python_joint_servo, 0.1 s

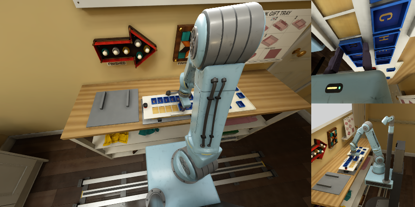R joints -15 17 -26 135 7 34 57, 397 -45 72, 2 0 -100, 100 0 2, 49. Torso joints 495. Base. Camera 13 175 614, 59 -8 -80, -13 -99 0
arm.servo_j([-0.264, 0.296, -0.461, 2.361, 0.123, 0.595, 0.999])
arm.gripper.move(0.049)
torso.move(0.495)
base.move(0.000, 0.000, 0.000)

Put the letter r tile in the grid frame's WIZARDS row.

arm.servo_j([-0.257, 0.305, -0.455, 2.363, 0.136, 0.584, 0.993])
arm.gripper.move(0.046)
